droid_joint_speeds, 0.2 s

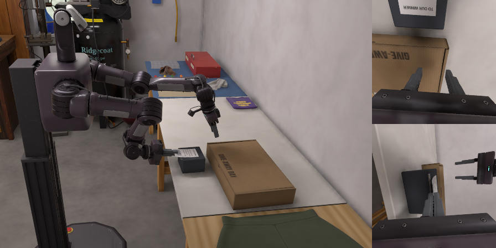R joints 84 3 -137 103 -67 -96 113, 505 -36 84, 97 14 -17, 17 1 98, 0. L joints 73 -8 -31 28 -66 -67 -91, 708 14 159, 31 0 -95, -1 100 0, 50. Torso joints 736. Base. Camera 286 -1395 902, 17 88 -43, 98 -17 4

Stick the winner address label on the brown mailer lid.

[0.00, 0.03, 0.03, 0.03, 0.00, -0.02, -0.03, 1.00, 0.00, 0.00, 0.00, 0.01, -0.01, 0.00, 0.01, 0.54, 0.000, 0.000, 0.000, 0.00]
